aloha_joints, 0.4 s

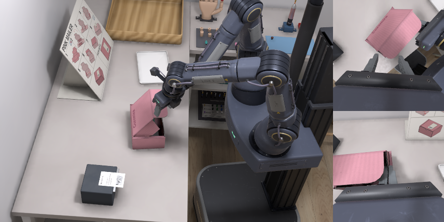R joints -61 44 -43 130 34 -25 -5, 486 -89 102, 78 -3 -63, -5 -100 -1, 2. L joints -22 24 -3 96 -7 55 -34, 474 67 199, 12 -26 -96, -83 -56 5, 55. Torso joints 473. Base. Camera 705 1253 1393, -14 -69 -71, -99 15 5
[-0.382, 0.423, -0.055, 1.674, -0.119, 0.956, -0.594, 0.50, -1.070, 0.774, -0.743, 2.261, 0.597, -0.445, -0.092, 0.02, 0.473, 0.000, 0.000, 0.000]

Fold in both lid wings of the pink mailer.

[-0.404, 0.613, -0.031, 1.404, -0.095, 1.264, -0.776, 0.50, -1.069, 0.772, -0.744, 2.260, 0.597, -0.442, -0.093, 0.00, 0.473, 0.000, 0.000, 0.000]
